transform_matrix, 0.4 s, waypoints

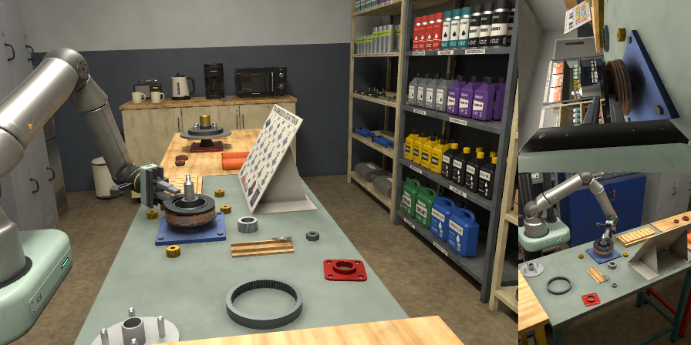R 359 343 903, 70 -70 -12, -9 9 -99, 16. Base. Camera 474 -727 1247, 10 96 -26, 99 -11 -3
matrix: -0.706 -0.088 0.702 0.359 -0.708 0.086 -0.701 0.343 0.002 -0.992 -0.123 0.903; gripper: 0.016
base: 0.000 0.000 0.000

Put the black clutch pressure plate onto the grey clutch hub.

matrix: -0.707 -0.084 0.703 0.351 -0.708 0.081 -0.702 0.350 0.002 -0.993 -0.117 0.903; gripper: 0.022
